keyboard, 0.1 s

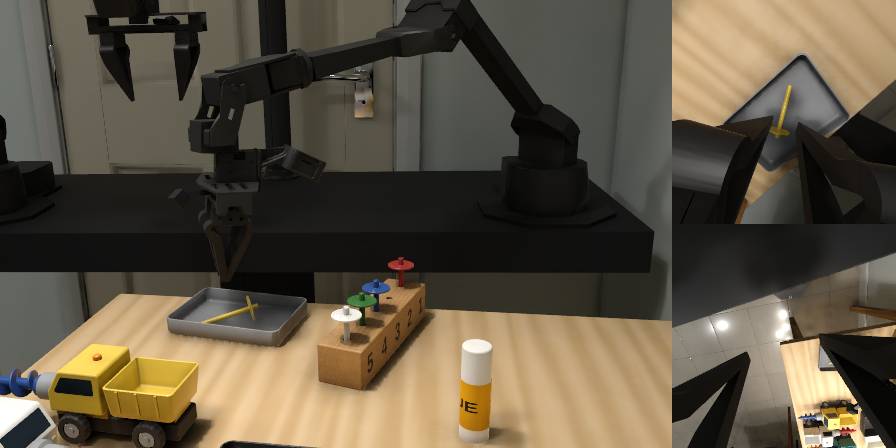R -246 95 952, 0 100 2, 99 0 -11, 66. L -132 278 757, -4 100 -8, -29 6 96, 23. Camera 349, -1 29 96, 100 2 0

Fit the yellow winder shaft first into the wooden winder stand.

L> d2 f1
